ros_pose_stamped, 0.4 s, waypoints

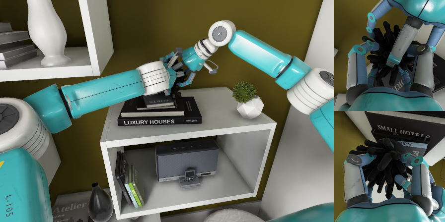R 616 -35 504, 51 52 -68, -58 80 17, 70, tips 0 -44 123, 33 0 123, 0 39 123, -67 0 121. L 602 -1 509, 88 -40 -25, -37 -91 17, 76, tips 0 36 122, 37 0 123, 0 -53 123, -39 0 122. Camera -15 166 689, 87 -23 -44, -27 -96 -2
right_pose: {position: {x: 0.6165, y: -0.0349, z: 0.5038}, orientation: {x: -0.251, y: 0.882, z: 0.196, w: 0.346}}
right_gripper: {position: 0.0700}
right_thumb: {thumb_x: 0.0000, thumb_y: -0.0440, thumb_z: 0.1227}
right_index: {index_x: 0.0332, index_y: 0.0000, index_z: 0.1226}
right_middle: {middle_x: 0.0000, middle_y: 0.0395, middle_z: 0.1230}
right_ring: {ring_x: -0.0670, ring_y: 0.0000, ring_z: 0.1211}
left_pose: {position: {x: 0.6021, y: -0.0009, z: 0.5086}, orientation: {x: 0.783, y: -0.099, z: 0.586, w: 0.184}}
left_gripper: {position: 0.0756}
left_thumb: {thumb_x: 0.0000, thumb_y: 0.0363, thumb_z: 0.1215}
left_index: {index_x: 0.0372, index_y: 0.0000, index_z: 0.1227}
left_middle: {middle_x: 0.0000, middle_y: -0.0527, middle_z: 0.1232}
left_ring: {ring_x: -0.0390, ring_y: 0.0000, ring_z: 0.1223}

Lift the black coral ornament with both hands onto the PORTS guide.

right_pose: {position: {x: 0.6088, y: 0.0098, z: 0.4933}, orientation: {x: -0.279, y: 0.873, z: 0.207, w: 0.342}}
right_gripper: {position: 0.0550}
right_thumb: {thumb_x: 0.0000, thumb_y: -0.0253, thumb_z: 0.1190}
right_index: {index_x: -0.0013, index_y: 0.0020, index_z: 0.1056}
right_middle: {middle_x: 0.0000, middle_y: 0.0051, middle_z: 0.1093}
right_ring: {ring_x: -0.0198, ring_y: 0.0020, ring_z: 0.1201}
left_pose: {position: {x: 0.5935, y: 0.0417, z: 0.4961}, orientation: {x: 0.782, y: -0.086, z: 0.592, w: 0.174}}
left_gripper: {position: 0.0610}
left_thumb: {thumb_x: 0.0000, thumb_y: 0.0174, thumb_z: 0.1165}
left_index: {index_x: 0.0012, index_y: -0.0040, index_z: 0.1067}
left_middle: {middle_x: 0.0010, middle_y: -0.0117, middle_z: 0.1132}
left_ring: {ring_x: -0.0039, ring_y: -0.0040, ring_z: 0.1083}
